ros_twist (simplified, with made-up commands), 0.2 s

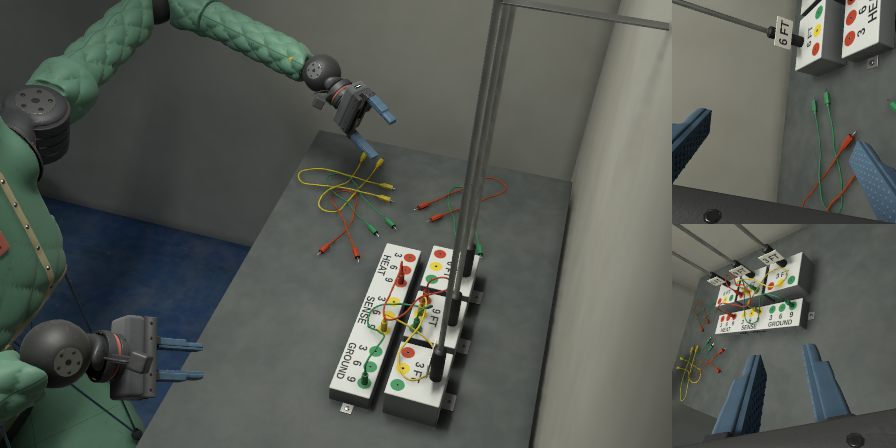R 630 -204 307, 60 58 -56, 32 -81 -50, 30. L 717 558 202, 81 -48 -33, -32 10 -94, 110. Base. Camera 1032 -835 1249, -21 71 -68, 95 30 1

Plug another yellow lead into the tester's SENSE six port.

right_twist: {linear: {x: 0.000, y: 0.000, z: 0.000}, angular: {x: 0.00, y: 0.00, z: 0.00}}
right_gripper: {position: 0.030}
left_twist: {linear: {x: -0.007, y: -0.017, z: -0.096}, angular: {x: 0.68, y: 0.01, z: -0.35}}
left_gripper: {position: 0.110}
cmd_vel: {linear: {x: 0.000, y: 0.000}, angular: {z: 0.00}}
